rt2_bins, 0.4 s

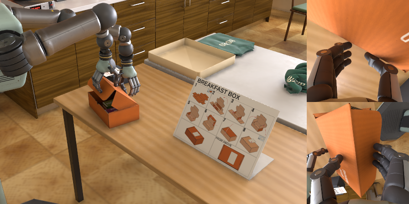R 513 30 176, -2 0 -100, -100 1 2, 71, tips 0 -45 145, 23 43 147, 0 44 147, -23 44 147. L 654 81 76, -7 -20 -98, -39 91 -16, 30, tips 0 25 145, 23 -22 147, 0 -23 147, -23 -23 146. Base. Camera -99 -1433 1011, 44 74 -51, 86 -51 0

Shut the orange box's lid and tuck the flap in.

0 132 128 94 127 82 128 114 128 128 128 128 128 128 128 128 127 128 128 128 128 128 128 128 128 128 192 128 128 128 128 128 128 128 128 128 128 128 128 128 128 128
